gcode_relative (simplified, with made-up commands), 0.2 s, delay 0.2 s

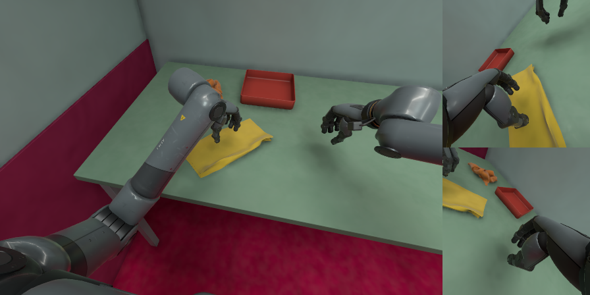R 617 -205 104, 7 3 -100, 93 36 8, 26, tips 17 26 123, 25 68 125, 6 68 125, -15 69 121. L 573 104 89, -1 -1 -100, -87 49 1, 59, tips 17 -9 123, 27 -84 125, 6 -85 125, -16 -85 121. Base. Head 13 49. Camera 126 17 534, 64 14 -75, 22 -98 0

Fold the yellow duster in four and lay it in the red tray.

T1 G91 G1 X-0.4 Y-10.8 Z0.2 A0.1 B0.0 C-1.9 S26.8
T2 G91 G1 X8.8 Y-1.5 Z-1.9 A0.1 B-0.4 C-4.8 S59.2
